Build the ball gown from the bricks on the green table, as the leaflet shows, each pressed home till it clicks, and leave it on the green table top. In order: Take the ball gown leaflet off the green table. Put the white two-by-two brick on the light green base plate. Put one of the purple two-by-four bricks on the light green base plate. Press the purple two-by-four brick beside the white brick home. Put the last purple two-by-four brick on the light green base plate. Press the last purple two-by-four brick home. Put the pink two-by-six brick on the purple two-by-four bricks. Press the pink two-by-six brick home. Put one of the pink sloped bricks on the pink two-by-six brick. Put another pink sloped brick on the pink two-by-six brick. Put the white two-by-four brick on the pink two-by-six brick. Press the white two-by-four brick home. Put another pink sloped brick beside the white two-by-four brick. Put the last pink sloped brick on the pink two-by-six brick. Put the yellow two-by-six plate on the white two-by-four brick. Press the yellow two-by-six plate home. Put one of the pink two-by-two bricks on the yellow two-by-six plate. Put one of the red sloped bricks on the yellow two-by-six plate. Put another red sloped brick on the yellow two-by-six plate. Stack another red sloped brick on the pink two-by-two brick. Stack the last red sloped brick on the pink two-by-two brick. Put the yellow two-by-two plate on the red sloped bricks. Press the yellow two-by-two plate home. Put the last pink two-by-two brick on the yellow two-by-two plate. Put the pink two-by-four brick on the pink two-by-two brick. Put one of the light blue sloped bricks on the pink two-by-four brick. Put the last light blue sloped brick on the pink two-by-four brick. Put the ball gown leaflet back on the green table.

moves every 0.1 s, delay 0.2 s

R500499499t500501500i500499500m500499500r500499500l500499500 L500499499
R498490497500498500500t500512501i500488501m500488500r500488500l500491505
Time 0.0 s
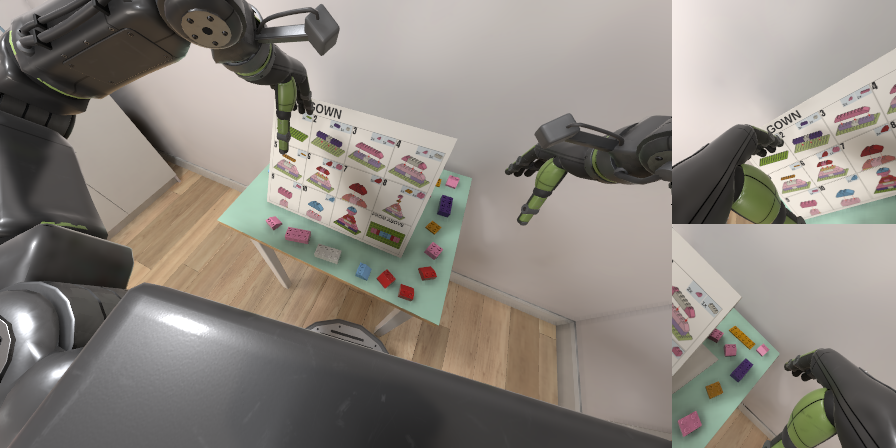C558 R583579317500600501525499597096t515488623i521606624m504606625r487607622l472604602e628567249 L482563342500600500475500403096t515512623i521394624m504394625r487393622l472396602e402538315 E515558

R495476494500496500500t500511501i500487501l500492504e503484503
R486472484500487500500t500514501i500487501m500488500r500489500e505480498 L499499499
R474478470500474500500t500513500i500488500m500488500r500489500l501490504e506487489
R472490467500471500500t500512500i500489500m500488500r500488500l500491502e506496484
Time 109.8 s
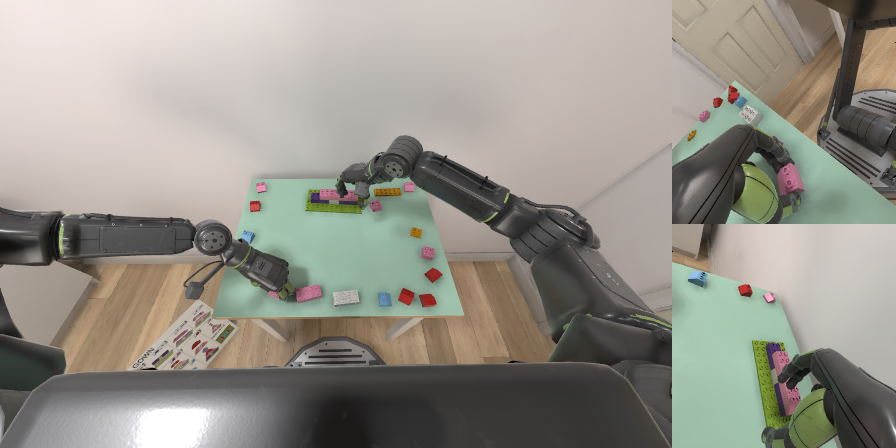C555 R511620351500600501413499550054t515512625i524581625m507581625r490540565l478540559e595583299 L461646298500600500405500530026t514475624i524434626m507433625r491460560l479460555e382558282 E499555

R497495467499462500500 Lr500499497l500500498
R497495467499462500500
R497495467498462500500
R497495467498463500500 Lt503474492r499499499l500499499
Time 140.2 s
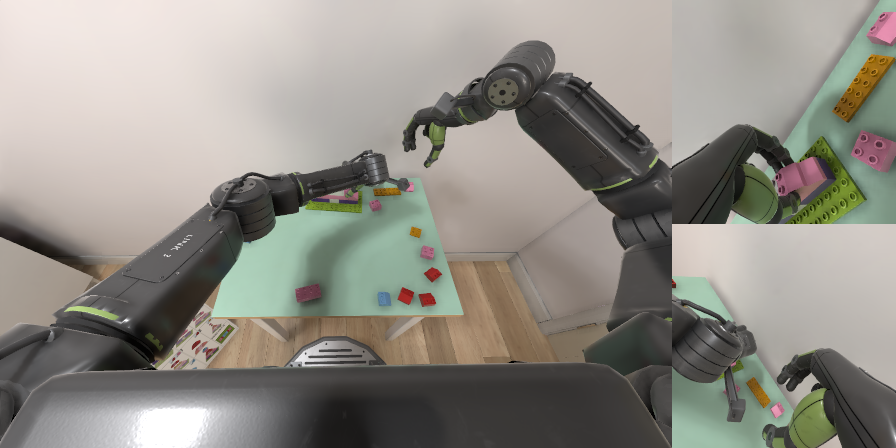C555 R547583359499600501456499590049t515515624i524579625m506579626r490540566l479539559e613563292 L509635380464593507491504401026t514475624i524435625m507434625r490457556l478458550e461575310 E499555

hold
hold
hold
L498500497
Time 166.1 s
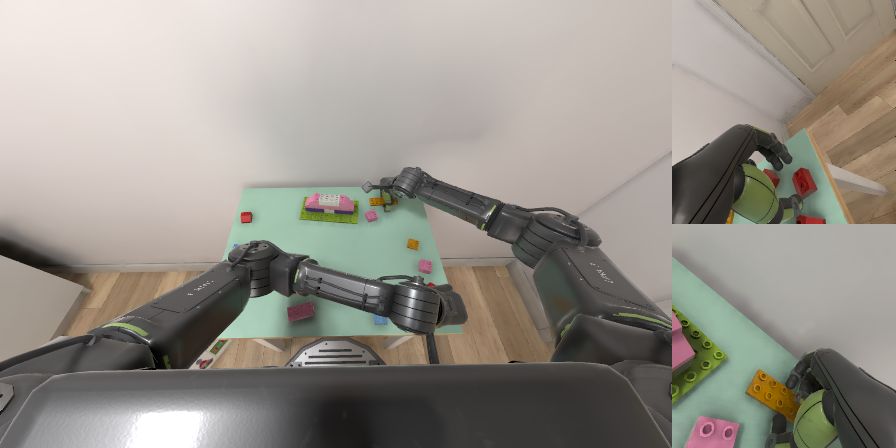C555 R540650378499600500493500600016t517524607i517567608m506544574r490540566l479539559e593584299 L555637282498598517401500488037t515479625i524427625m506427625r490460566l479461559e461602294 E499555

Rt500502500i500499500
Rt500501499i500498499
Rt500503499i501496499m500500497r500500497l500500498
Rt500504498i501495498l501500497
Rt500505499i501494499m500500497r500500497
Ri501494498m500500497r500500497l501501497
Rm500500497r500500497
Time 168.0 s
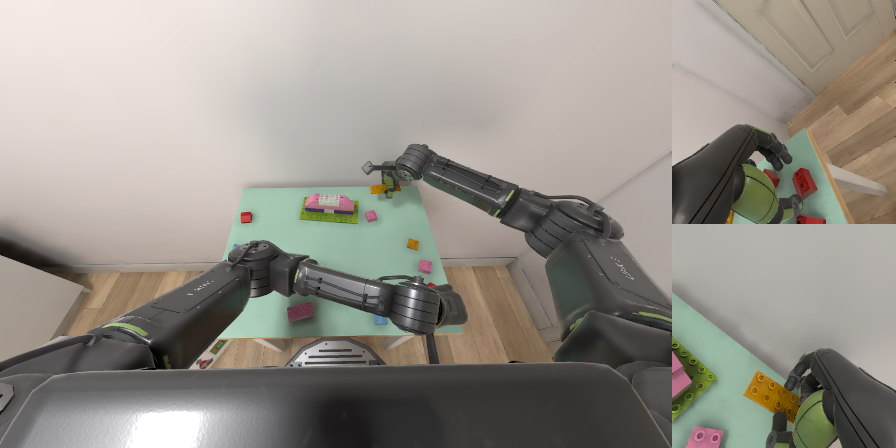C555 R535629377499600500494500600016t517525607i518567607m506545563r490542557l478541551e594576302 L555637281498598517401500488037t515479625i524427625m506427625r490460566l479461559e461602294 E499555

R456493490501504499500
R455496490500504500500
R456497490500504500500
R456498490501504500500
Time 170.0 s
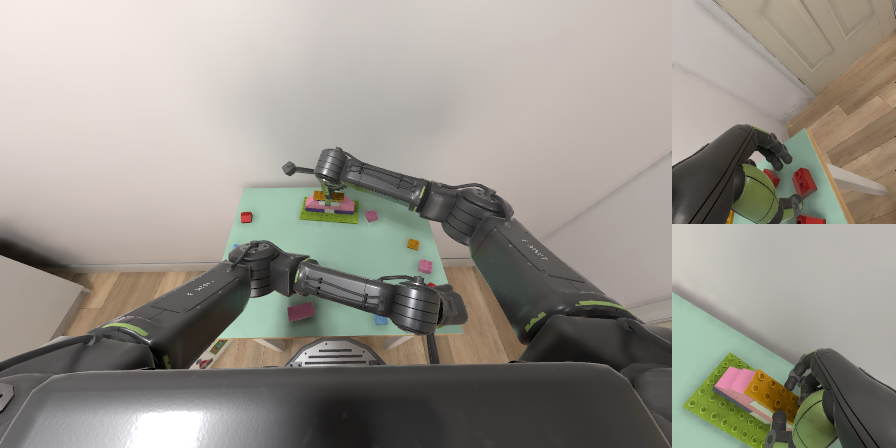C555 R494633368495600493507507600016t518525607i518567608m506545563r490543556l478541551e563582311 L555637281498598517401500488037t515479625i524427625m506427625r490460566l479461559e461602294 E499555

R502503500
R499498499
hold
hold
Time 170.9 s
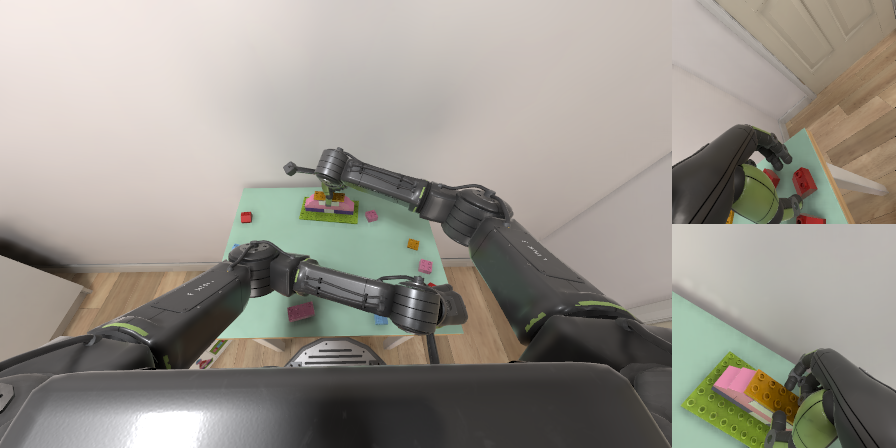C555 R494633368495600493507507600016t518525607i517567608m506545563r490543556l478541551e563582311 L555637281498598517401500488037t515479625i524427625m506427625r490460566l479461559e461602294 E499555

hold
Rt499502499i500497499
R500498499t501500500i500499500
Rt500498500i500502500
Rt500495500i500505500
Rt498490502i499512500m500499503r500499502l500499501
Rt497486509i498514509m500500506r500500504l500499504
Rt497489509m500500506r500499504l500499503
Rm500500506r500497504l501499505
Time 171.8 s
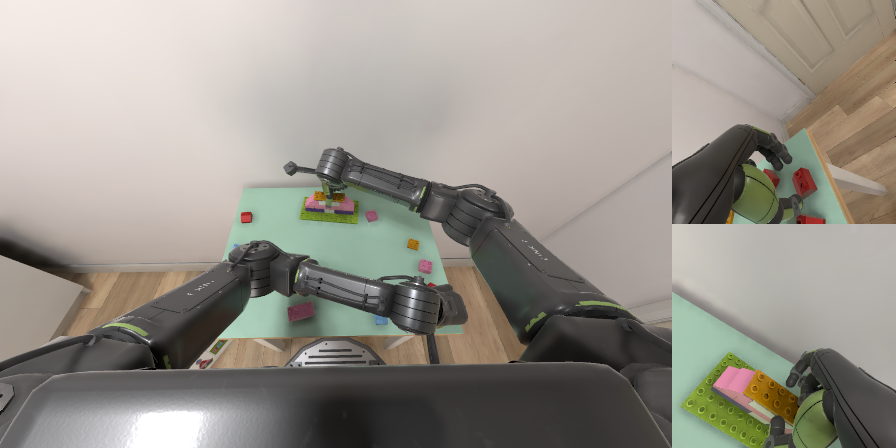C555 R494632368495600493507507600034t516513612i516581613m506544567r490543559l478540554e563582311 L555637281498598517401500488037t515479625i524427625m506427625r490460566l479461559e461602294 E499555

Ri500503503m500499505r500497504l500500503
Rt500499501m500499504r500499504l500500503
Rr500501503l500500502
Rr500500502
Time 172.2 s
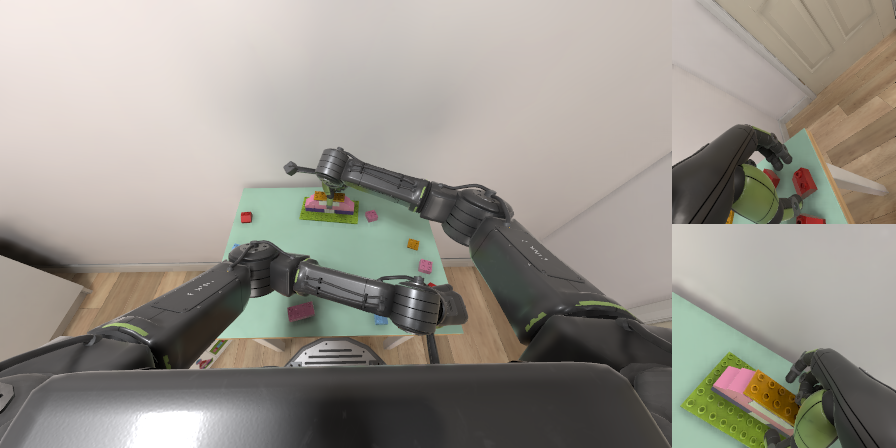C555 R494633368495600493507507600040t515509616i515585618m506543573r490540563l478540557e563582311 L555637281498598517401500488037t515479625i524427625m506427625r490460566l479461559e461602294 E499555

R499495499m500500501r500500502
R499489499l501500501
R499484499
R499483499l501499501
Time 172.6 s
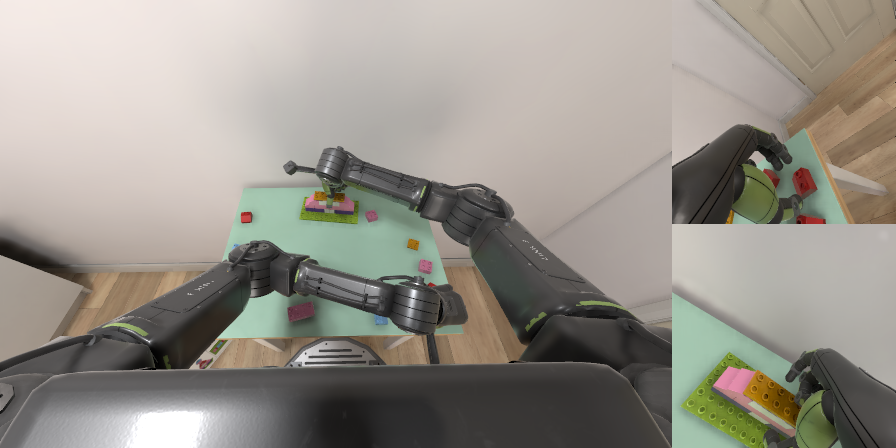C555 R494630368495600493507507600041t515509617i515586618m506543574r490540566l478540559e563581311 L555637281498598517401500488037t515479625i524427625m506427625r490460566l479461559e461602294 E499555

R500486502502500499500
R500491508505500498500
R500496512508500497500
R499498513509499497500
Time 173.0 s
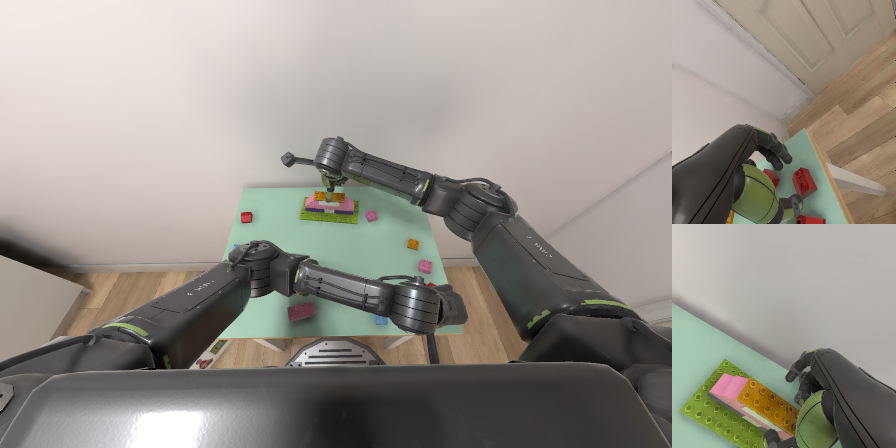C555 R494625370496600497507503600041t515509617i515586618m506543574r490540566l479539560e563579312 L555637281498598517401500488037t515479625i524427625m506427625r490460566l479461559e461602294 E499555

R499500513509500497500
R500502512508500498500
R500502508506500499500
R500501503503500499500
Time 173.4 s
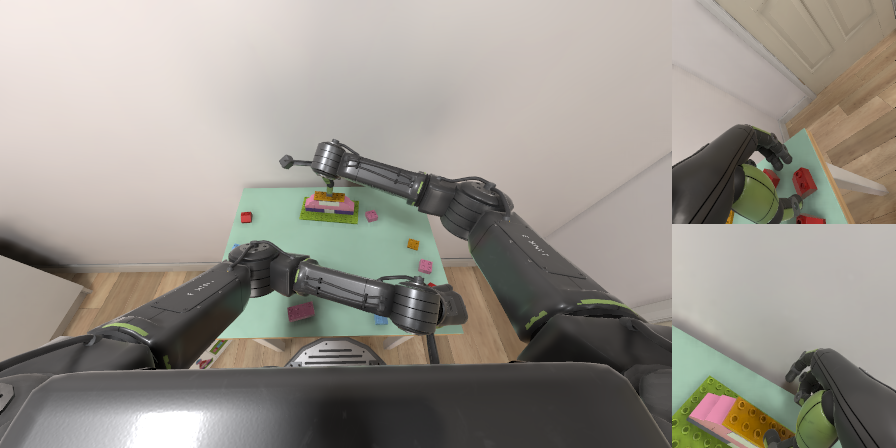C555 R494625376500600510507490599041t515509617i515586618m506543574r490540566l479539560e561579312 L555637281498598517401500488037t515479625i524427625m506427625r490460566l479461559e461602294 E499555

hold
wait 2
R499500499
R499502499
R499504499
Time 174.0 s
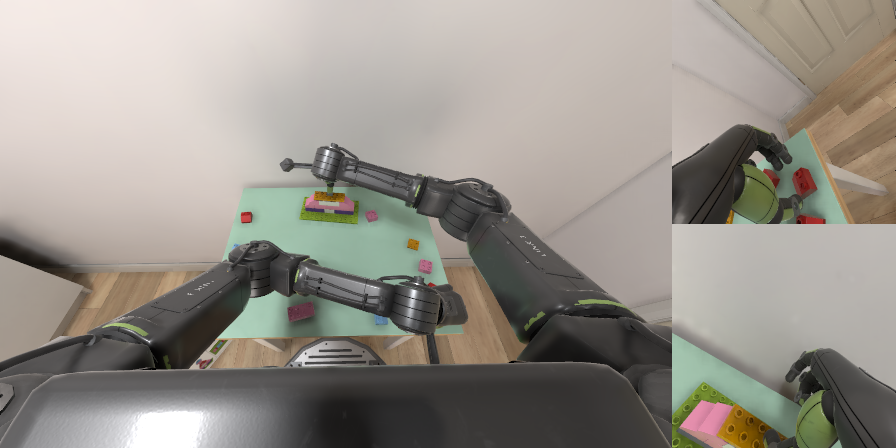C555 R494626377501599512507488599041t515509617i515586618m506543574r490540566l479539560e561579312 L555637281498598517401500488037t515479625i524427625m506427625r490460566l479461559e461602294 E499555

R500505499
R501505499
R501506499
R502508500
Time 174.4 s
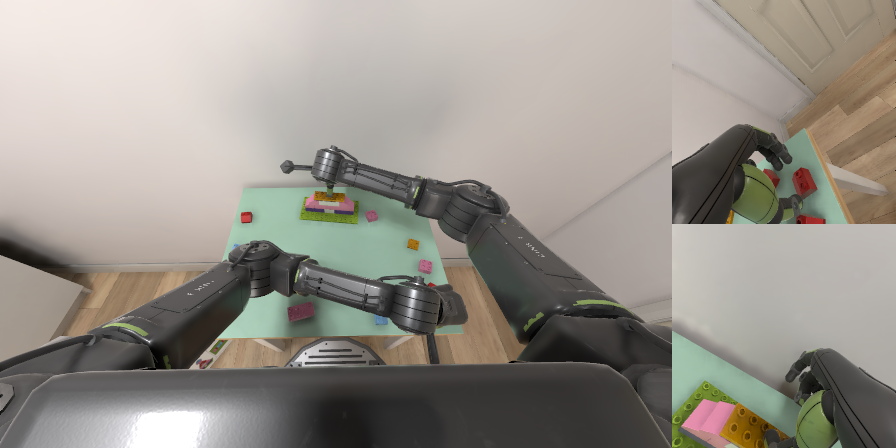C555 R494628377501599512506488599040t515509616i515586618m506543574r490540566l479539560e561580312 L555637281498598517401500488037t515479625i524427625m506427625r490460566l479461559e461602294 E499555

R502511500t500499501
R502513499
R503515499
R504517500t500497502
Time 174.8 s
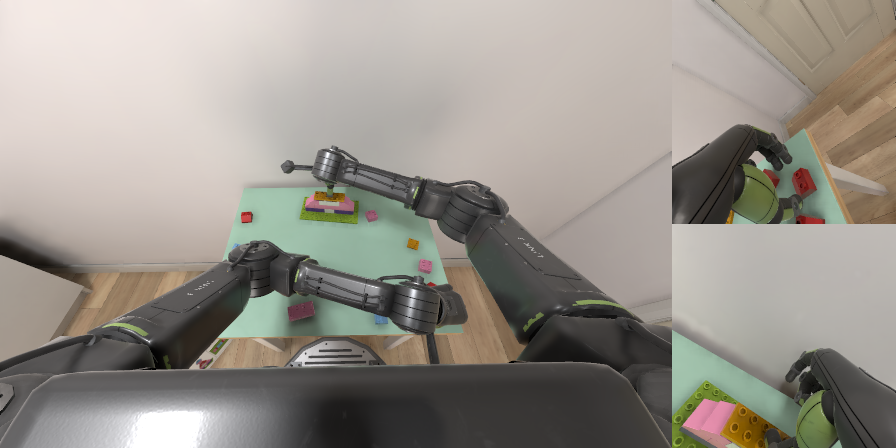C555 R494628378500599512507488599040t515510616i515586618m506543574r490540566l479539560e560581312 L555637282498598517401500488037t515479625i524427625m506427625r490460566l479461559e461602295 E499555

R504519500e502505498
R504521500
R505522499t501495503
R505524499t502494503
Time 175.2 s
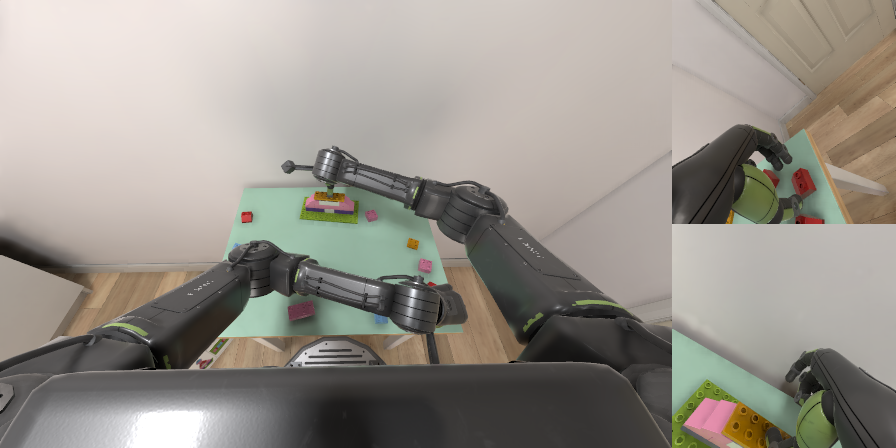C555 R494629379500599511506489599038t514511615i515586618m506543574r490540566l479539560e560580313 L555637282498598518401500488037t515479625i524427625m506427625r490460566l479461559e461602296 E499555

R506526500
R506529500t502493504
R500501502500500500500t503493504
hold
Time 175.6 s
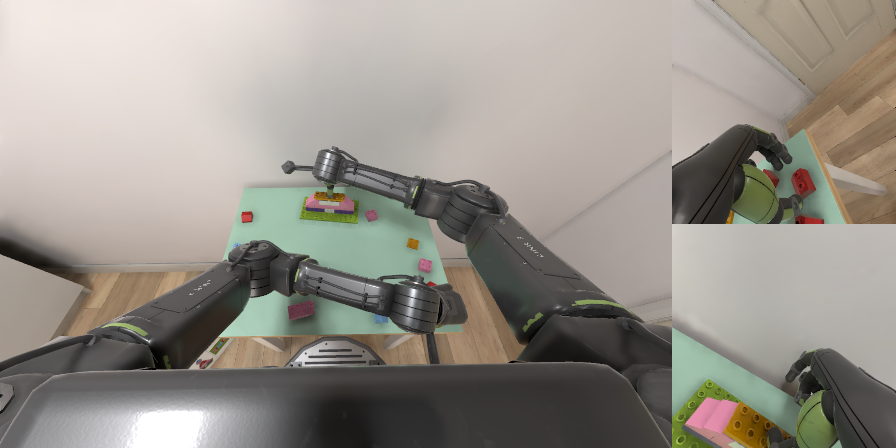C555 R494629379499599511506489599038t514511615i515586618m506543574r490540566l479539560e560580313 L555637282498598518401500488037t515479625i524427625m506427625r490460566l479461559e461602296 E499555

hold
Rt501500500
Rt500502500
Rt501502500
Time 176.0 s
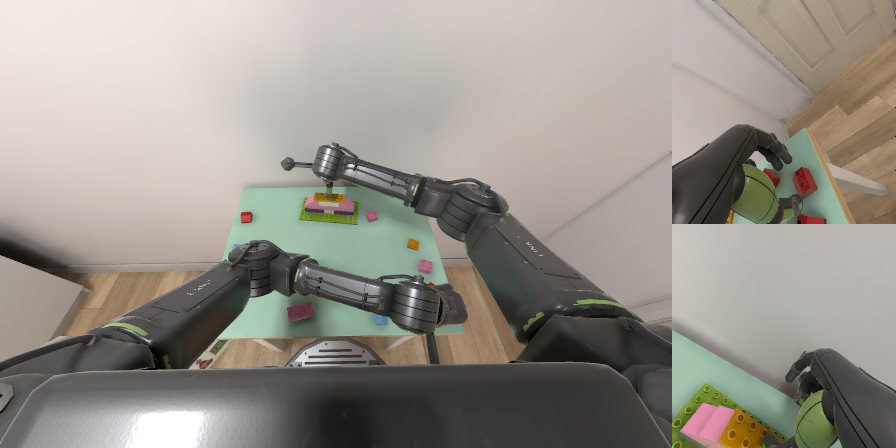C555 R493628378499600510506490599044t515505618i515586618m506543574r490540566l479539560e560580312 L555637282498598517401500488037t515479625i524427625m506427625r490460566l479461559e461602295 E499555

R500504500
Rt501501500
hold
hold
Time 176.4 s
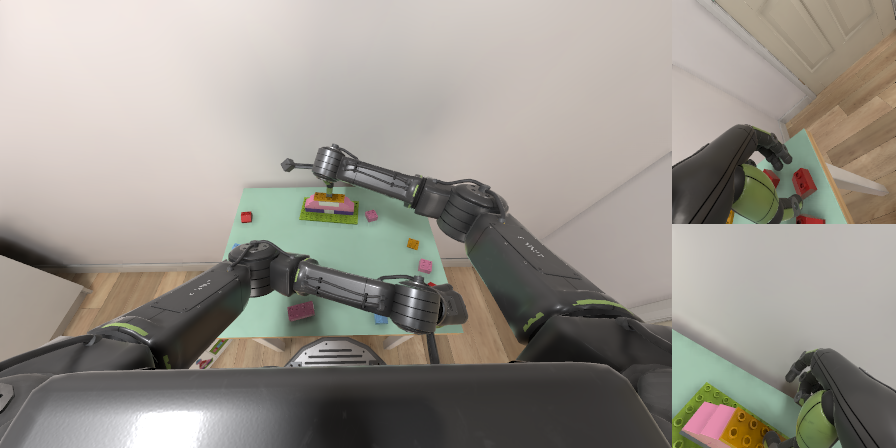C555 R493628378499599510506490599042t515508617i515586618m506543574r490540566l479539560e560580312 L555637282498598517401500488037t515479625i524427625m506427625r490460566l479461559e461602295 E499555

R501497500t502501500
R503491498
R516491494502500499500t501501500
R528495488503500498500t499500500
R522498490e524499496
hold
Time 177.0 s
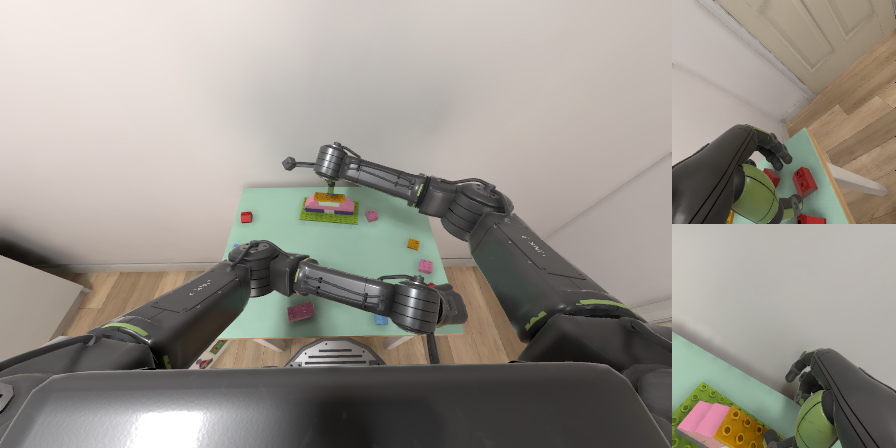C555 R498626376501599512506488599041t516509617i516586618m506543574r490540566l479539560e568580311 L555637281498598517401500488037t515479625i524427625m506427625r490460566l479461559e461602294 E499555

R499499499
hold
R499499499
hold
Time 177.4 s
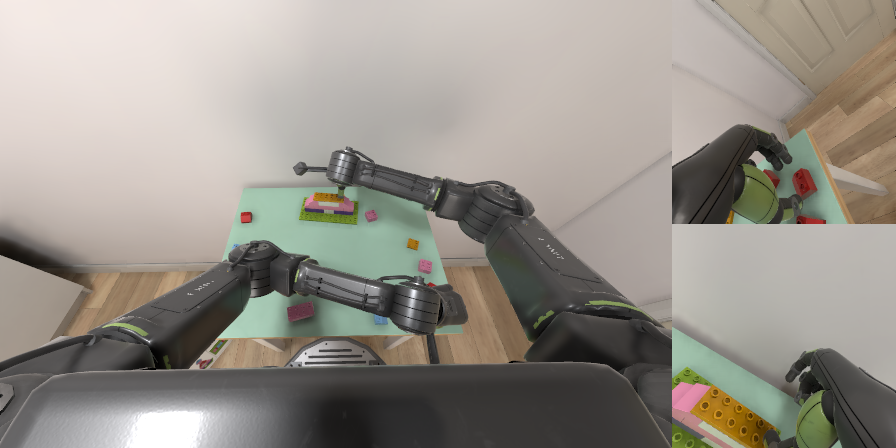C555 R502626375501599513506487599041t515508617i516586618m506543574r490540566l479539560e570580311 L555637281498598517401500488037t515479625i524427625m506427625r490460566l479461559e461602294 E499555

R500500499
R500502500
R499504500
R499505499
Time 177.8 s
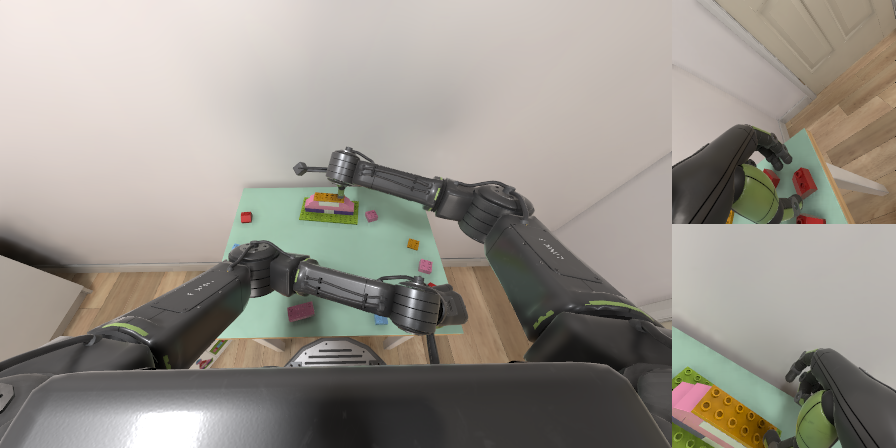C555 R502626375501599513506487599041t515508617i516586618m506543574r490540566l479539560e570580311 L555637281498598517401500488037t515479625i524427625m506427625r490460566l479461559e461602294 E499555

R500506498
R501507498
R501509498t500497500
R502511498t500496500
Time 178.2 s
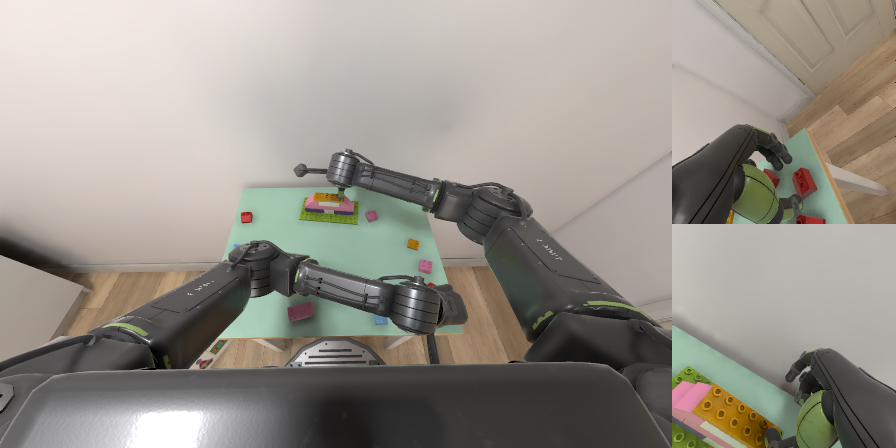C555 R502628375501599513506487599038t515511617i516586618m506543574r490540566l479539560e569580311 L555637282498598517401500488037t515479625i524427625m506427625r490460566l479461559e461602295 E499555

R502512498t500495501
R503514498t500493501
R502514497t500493502
R503516497t500492502
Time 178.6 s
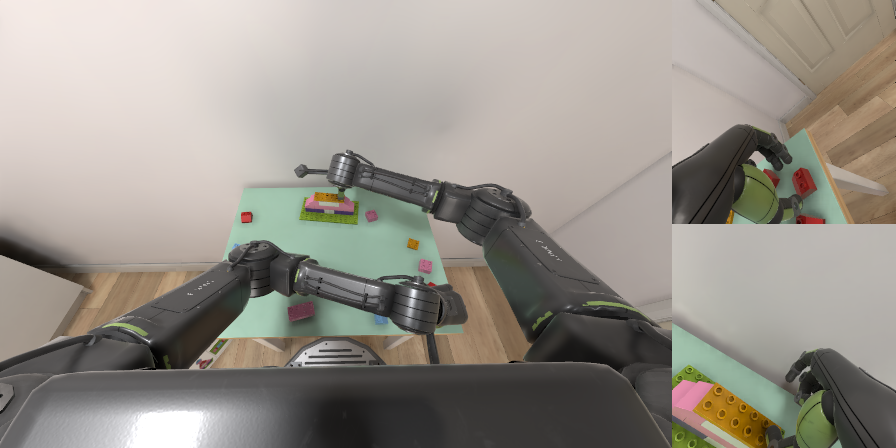C555 R502629376501599512506488599037t515512616i516586618m506543574r490540566l479539560e569581311 L555637282498598517401500488037t515479625i524427625m506427625r490460566l479461559e461602295 E499555

R503518498t500491503
R504521498t500490503
R504523498t500489503
R505525498t501488504
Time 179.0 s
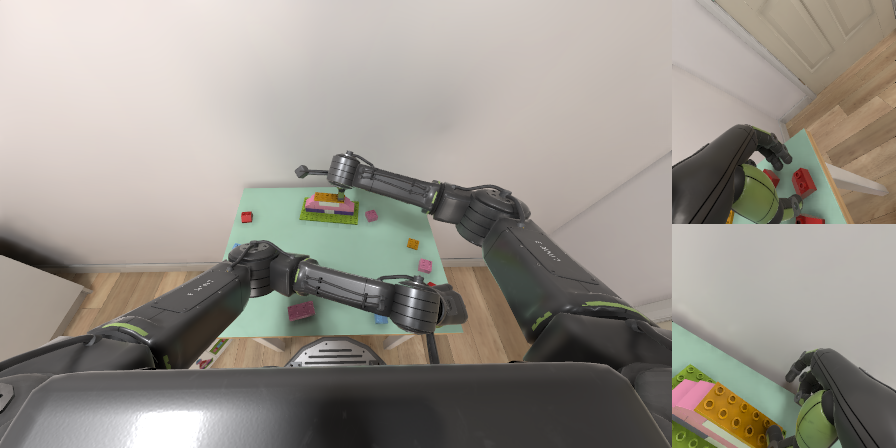C555 R502629376500599512506488599037t515513615i516586618m506543574r490540566l479539560e569582311 L555637282498598518401500488037t515479625i524427625m506427625r490460566l479461559e461602296 E499555

R505528498t501487504
R506530498t501486504
R500501502500500500500
R500502503
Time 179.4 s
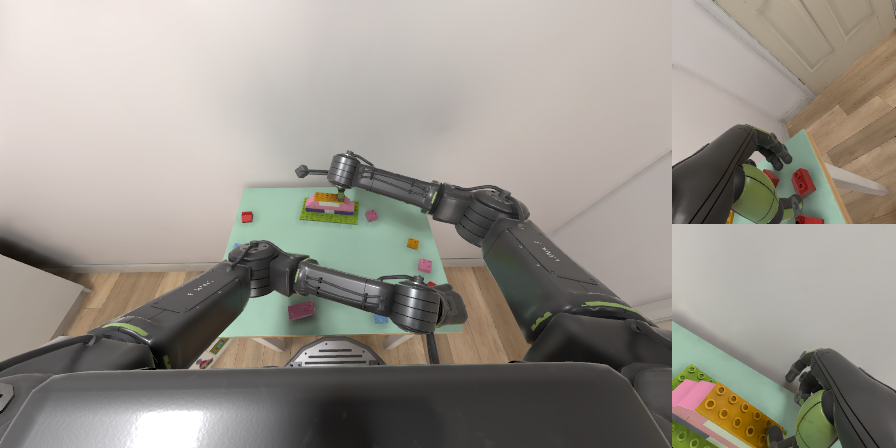C555 R502629377500599512506488599036t514513614i516586618m506543574r490540566l479539560e569582312 L555637282498598518401500488037t515479625i524427625m506427625r490460566l479461559e461602296 E499555

Rt501489501
Rt501500500
R500506497t501503500
Rt501504500
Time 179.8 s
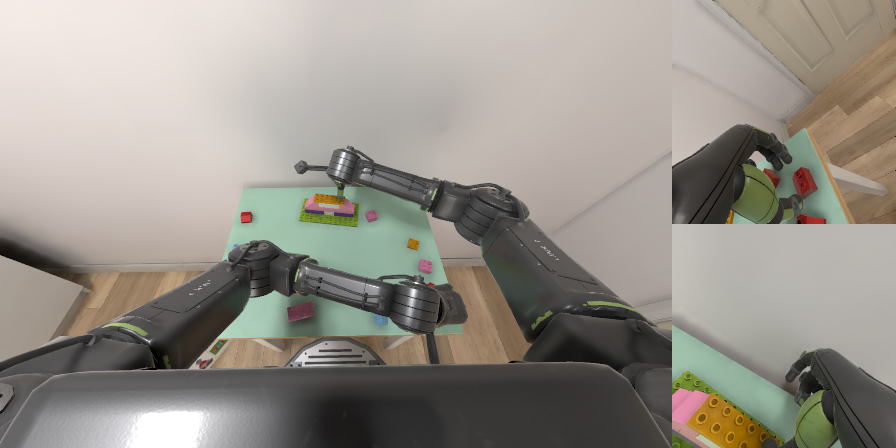C555 R501628376500599510506490599048t514501617i516586618m506543574r490540566l479539560e568581310 L555637282498598517401500488037t515479625i524427625m506427625r490460566l479461559e461602294 E499555

Rt502504500
Rt502504500
Rt502504500
Rt502504500
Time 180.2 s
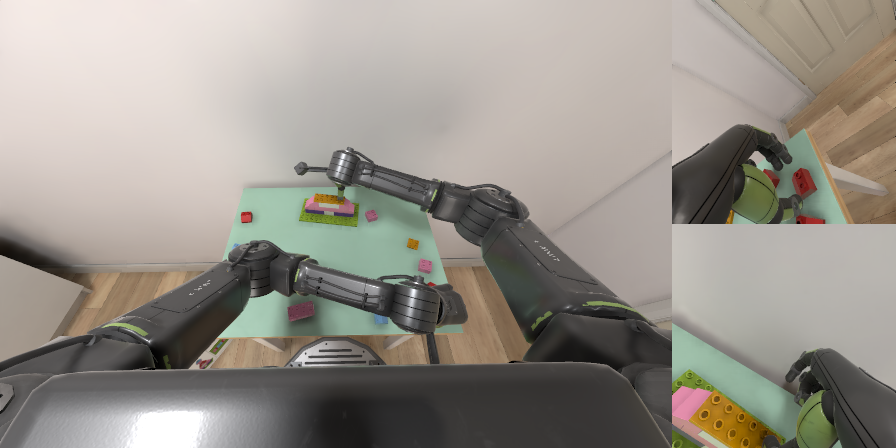C555 R501628376500599511505489599044t514506617i516586618m506543574r490540566l479539560e569581311 L555637282498598517401500488037t515479625i524427625m506427625r490460566l479461559e461602295 E499555

hold
hold
hold
R499495498500500500500t501504494i500495492
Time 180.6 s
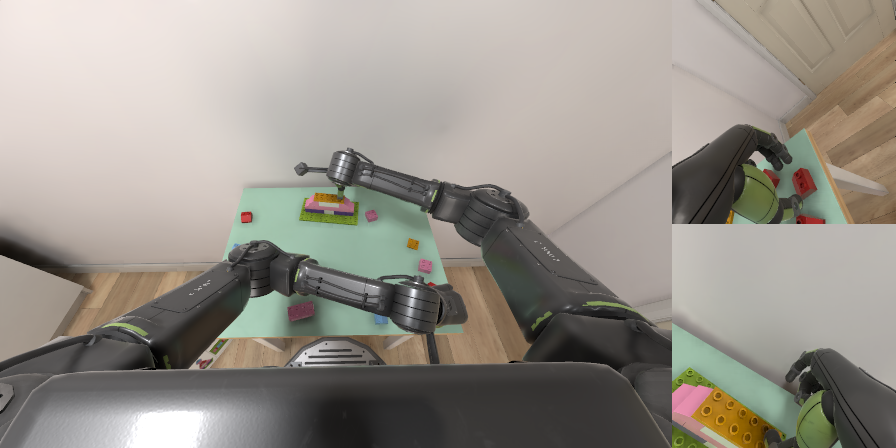C555 R501629376500599511505489599040t515509617i516586618m506543574r490540566l479539560e569581311 L555637282498598517401500488037t515479625i524427625m506427625r490460566l479461559e461602295 E499555

R496488496499501500500t501504493
R492487492498501500500t500503493i500495492
R489492488497501500500t500503495i500496496
R488496487496502500500t500501501i500498500
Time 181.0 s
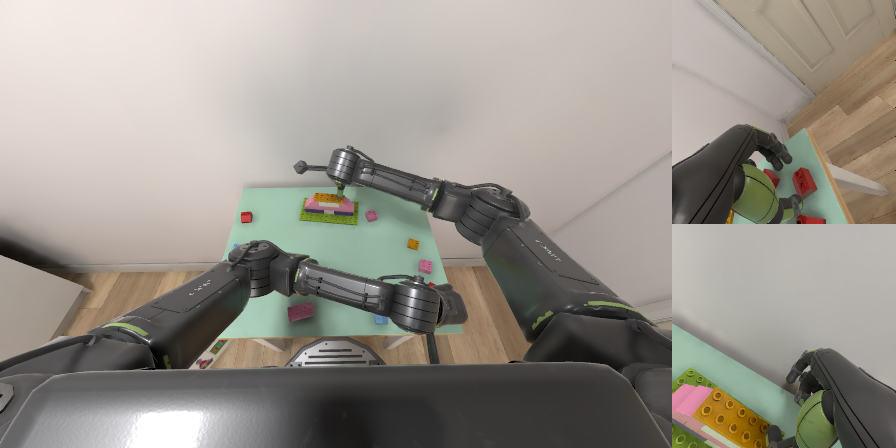C555 R501626375500600509506491599033t516513611i516580611m506543574r490540566l479539560e568580311 L555637282498598517401500488037t515479625i524427625m506427625r490460566l479461559e461602294 E499555

R488499487496502500500t500504499i501495498m500500498r500500498l500500498
R488500488496502499500t500502499i500500499m500501500r500500499l500500499
R489499489496502499500t500504498i500498499m500500498r500500499e491497502
R494498493t501500498i500501500m500500501r500500501l500500501
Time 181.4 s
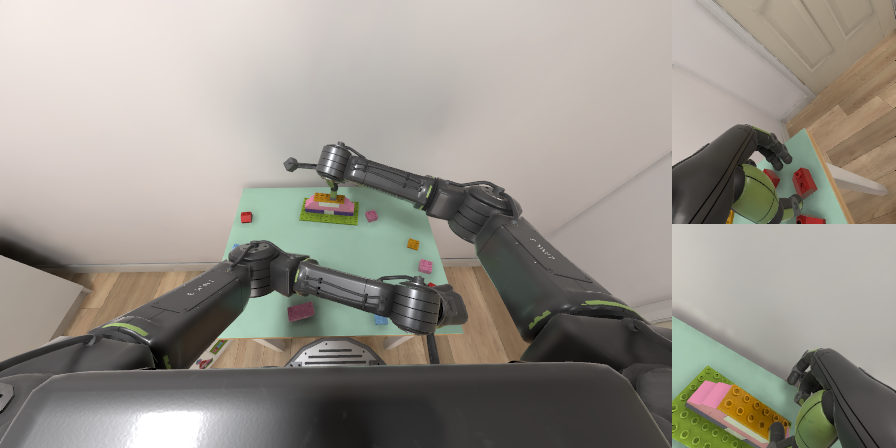C555 R495625369500600503509497600027t516517608i516576608m506543573r490540565l479539558e564580311 L555637281498598517401500488037t515479625i524427625m506427625r490460566l479461559e461602294 E499555

R498499497
hold
Rt500499500
R500500499
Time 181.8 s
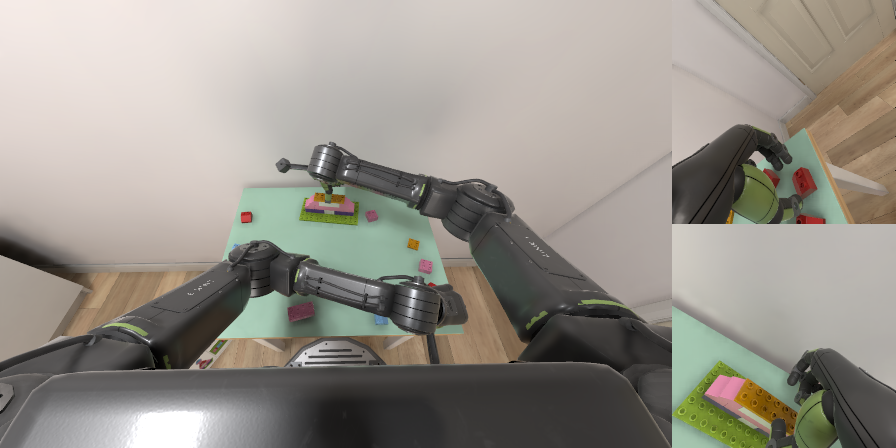C555 R494625367501600501510499599028t516517606i516576608m506543574r490540566l479539559e562580312 L555637281498598517401500488037t515479625i524427625m506427625r490460566l479461559e461602294 E499555

R499509498500500501500
R498518497499500501500
R498519498
R499515499
R500509499
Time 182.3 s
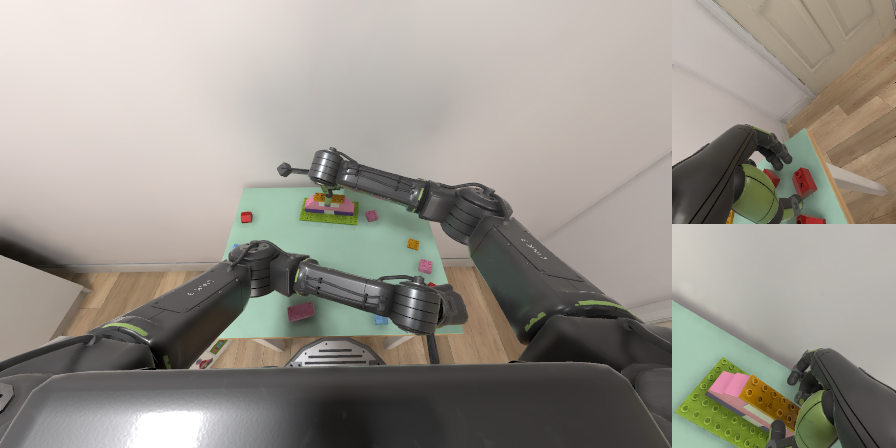C555 R493631366500600500510501599028t516517607i516576608m506543574r490540566l479539559e562583311 L555637281498598517401500488037t515479625i524427625m506427625r490460566l479461559e461602294 E499555

R499502499
hold
hold
Rt500505500i500495500
hold
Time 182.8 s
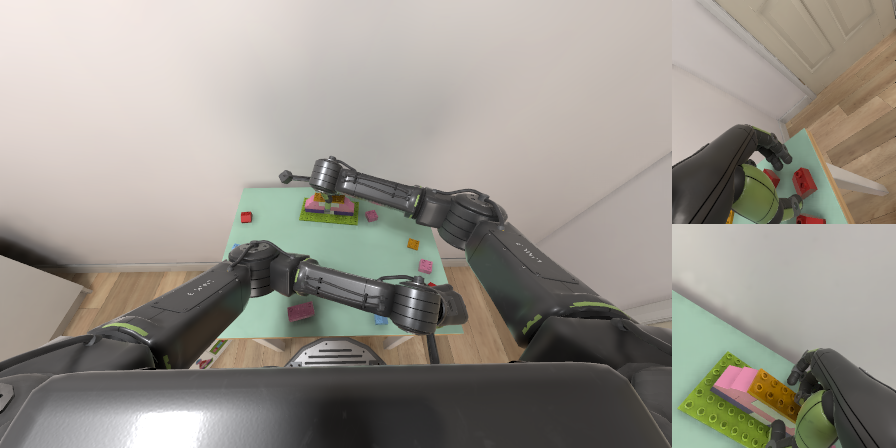C555 R493634366500600500510501599028t516517607i516576608m506543574r490540566l479539559e561584310 L555637281498598517401500488037t515479625i524427625m506427625r490460566l479461559e461602294 E499555

Ri501495500
Rt501503500i501495500
Ri501495500
Ri500495500
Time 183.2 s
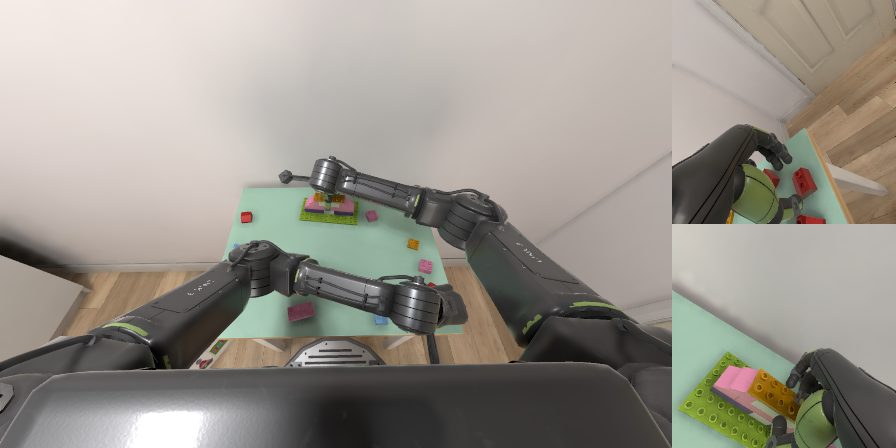C555 R493634366500600500510500599020t516522607i517571608m506543574r490540566l479539559e561584310 L555637281498598517401500488037t515479625i524427625m506427625r490460566l479461559e461602294 E499555

Rt500503500i499501500
Rt500504500
Rt500501499i501498499
Rt500502498i501494498m500500498r500500498l500500498
Rt500503498i501492498m500500497r500500497l501500497
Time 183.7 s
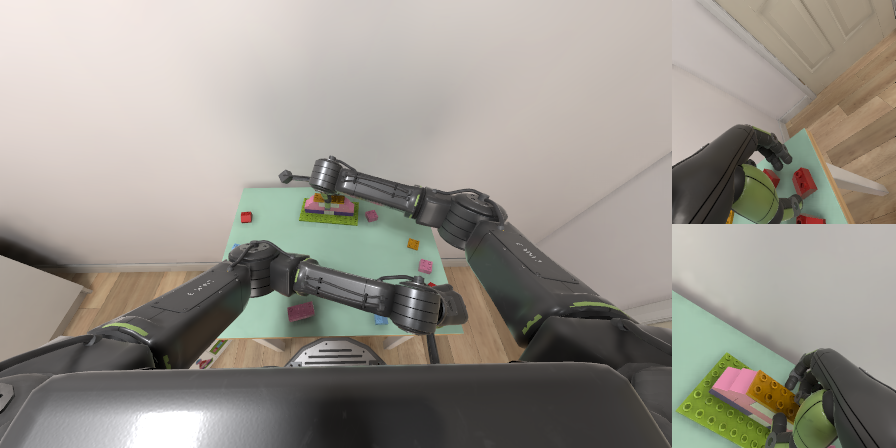C555 R493634366500600500510500599016t517525607i517570608m506543574r490540566l479539559e561584310 L555637281498598517401500488037t515479625i524427625m506427625r490460566l479461559e461602294 E499555

Rm500500497
Rt501505499m500500497r500500497l501501497
Rm500500497r500500497
Ri501494498m500500497l500500498
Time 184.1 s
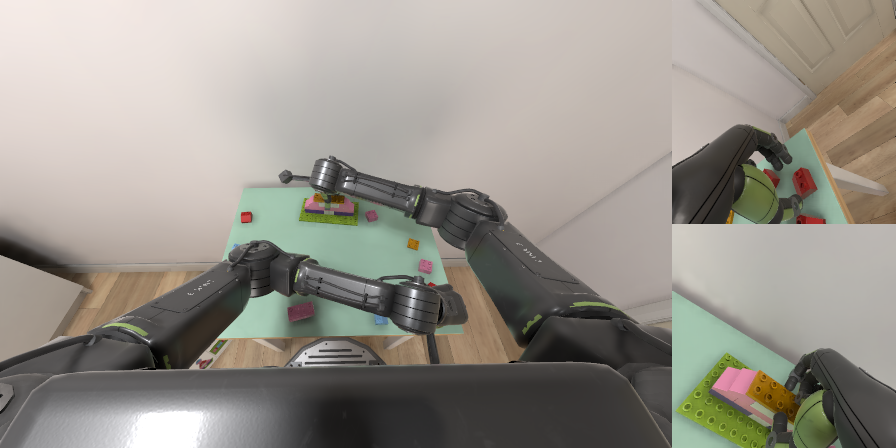C555 R493634366500600500510500599015t517525606i517567608m506543571r490540563l479539557e561584310 L555637281498598517401500488037t515479625i524427625m506427625r490460566l479461559e461602294 E499555

Rm500500497r500500497l500500498
hold
Rt500504498m500500497r500501497l500501498
hold
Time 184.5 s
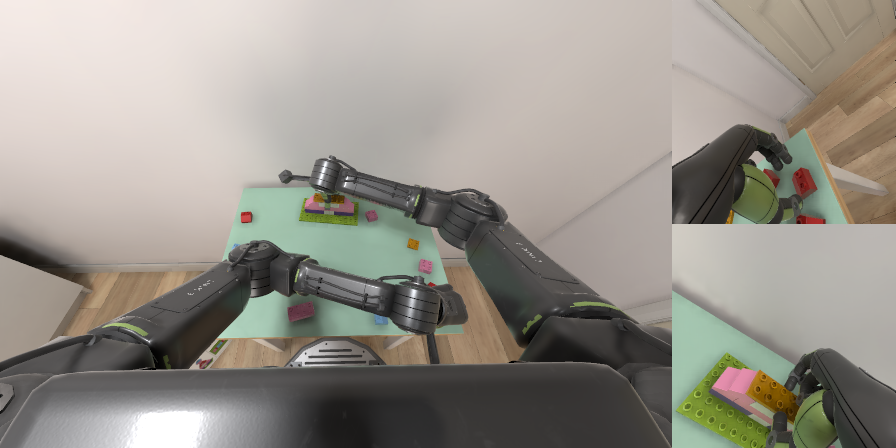C555 R493633366500600500510501600015t517525607i517567608m506544567r490540559l479540553e561584310 L555637282498598517401500488037t515479625i524427625m506427625r490460566l479461559e461602294 E499555

Rm500500497l500501498
Rm500501498r499501499
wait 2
R500500499501499500500m500501499r500501499l500501500
R501499500502499500500
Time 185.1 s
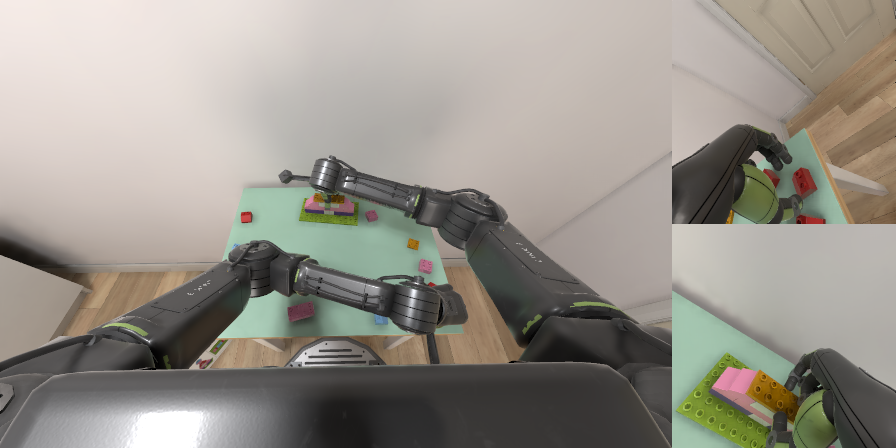C555 R493633366500600500510500599016t517525607i517567608m506544563r490541557l478541551e561584310 L555637282498598517401500488037t515479625i524427625m506427625r490460566l479461559e461602295 E499555

R501499501
R500500501501500500500
hold
R498500499
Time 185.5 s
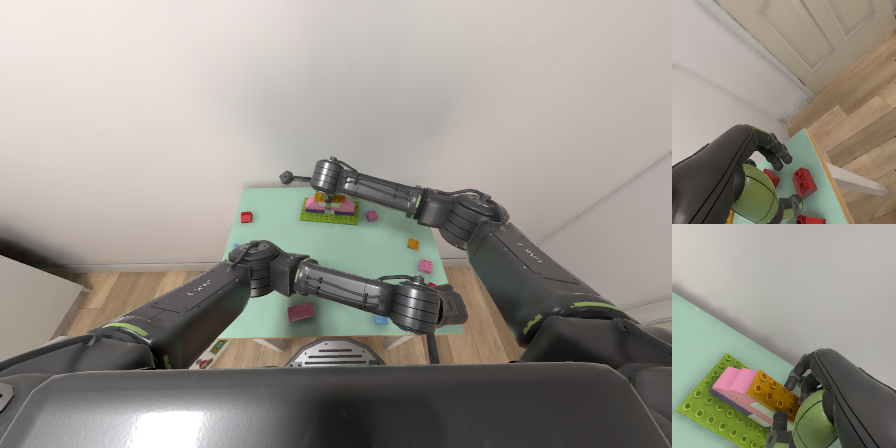C555 R494633367499600502509498600016t517525606i517567608m506545563r490542556l478542551e562584310 L555637282498598517401500488037t515479625i524427625m506427625r490460566l479461559e461602294 E499555

R498501498
hold
R499501497
R500501497
R501501498
R502501499
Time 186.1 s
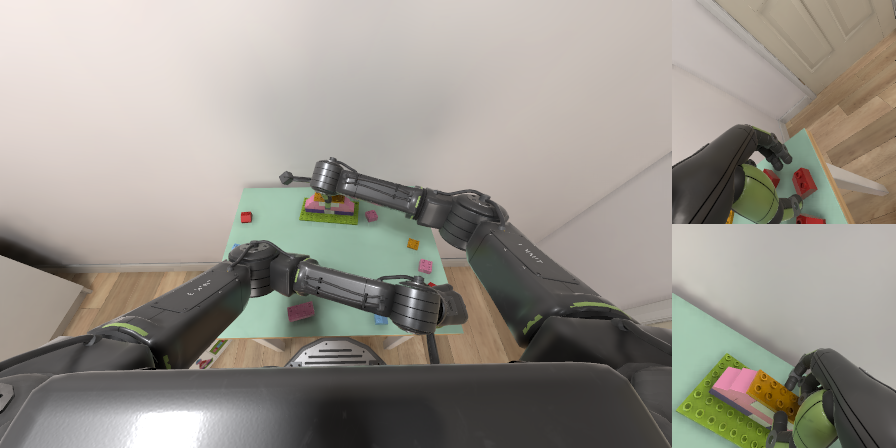C555 R493633367499600502509498600016t517525606i517568608m506545563r490542556l478542551e562584310 L555637282498598517401500488037t515479625i524427625m506427625r490460566l479461559e461602294 E499555

hold
R501501500
R500501501
R500499499
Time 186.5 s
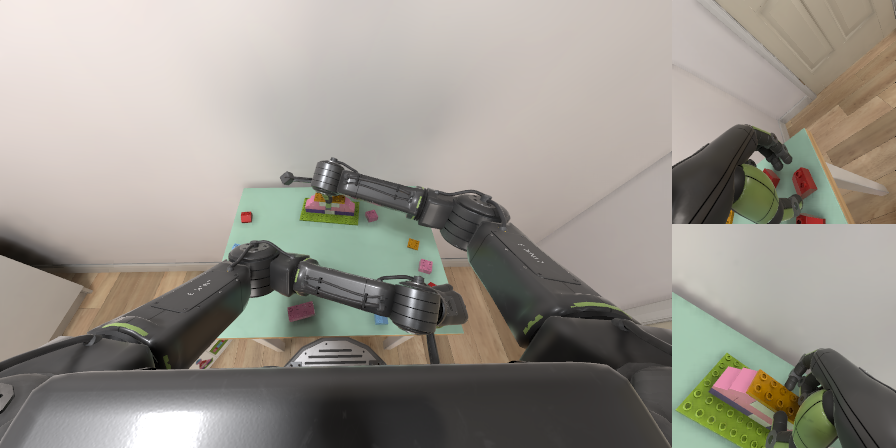C555 R494633367499600502509498600016t517525606i517568608m506545563r490542556l478542551e563584310 L555637282498598517401500488037t515479625i524427625m506427625r490460566l479461559e461602295 E499555

R500500499
hold
hold
hold
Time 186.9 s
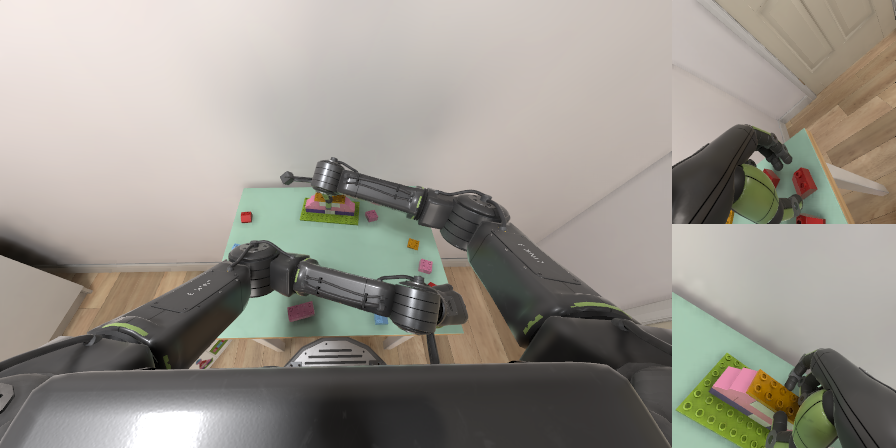C555 R494633367499600502509498600016t517525606i517568608m506545563r490542556l478542551e563584310 L555637282498598517401500488037t515479625i524427625m506427625r490460566l479461559e461602294 E499555

hold
R500501500
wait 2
R500500499t500502499i501494498r500501500
R500498499t500501500i500498500
Rt500499500i500501500r500499500
R499497499t500496501i500503500r500499500
R499492499t499494500i499505500
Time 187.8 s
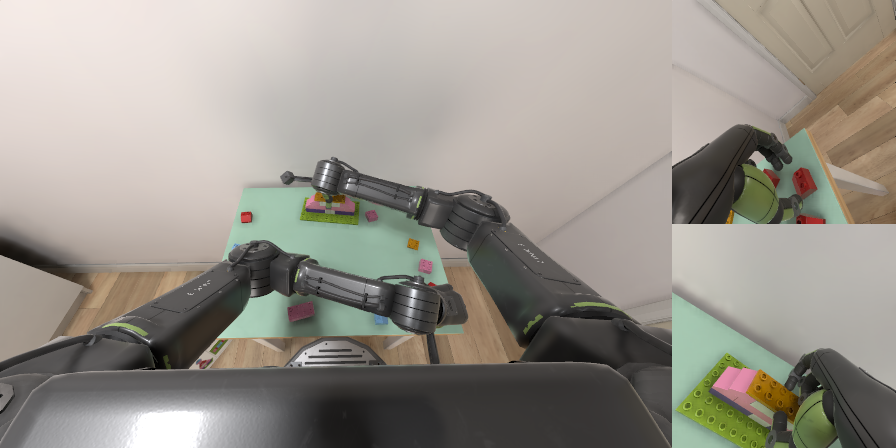C555 R494633367499600502509498600016t517525607i517568608m506545563r490543556l478542551e563584310 L555637282498598517401500488037t515479625i524427625m506427625r490460566l479461559e461602294 E499555

R499485499t498488506i498516507m500499505r500499502l501498502
R499483499t497486510i498515510m500498507r500499506l500499503
R499483500t498490509m500499508l501498505
R500487505502500499500t498495505m500500506l500499503
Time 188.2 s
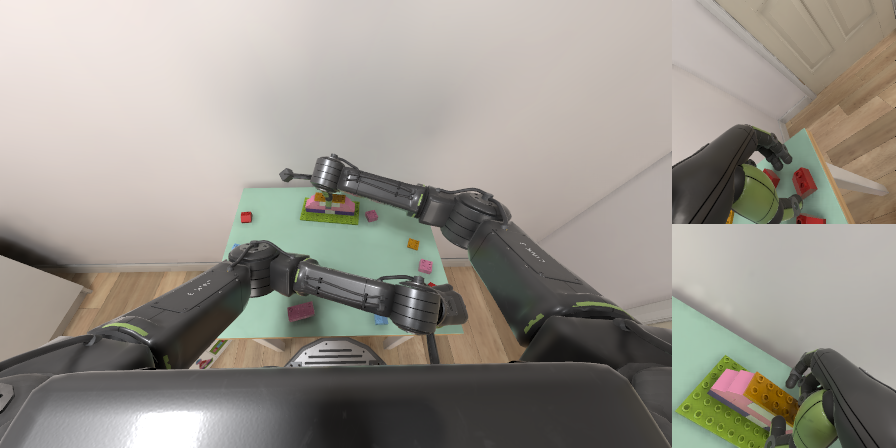C555 R494629367499600502509498600030t516516610i515579613m506544565r490541558l478541552e563582311 L555637281498598517401500488037t515479625i524427625m506427625r490460566l479461559e461602294 E499555

R501492510504500499500t498499501m500500505r500500502
R500496513504500499500t499500500r500500502l500500502
R500498514505500499500t501500500r500500502
R501501514505500499500r500500502
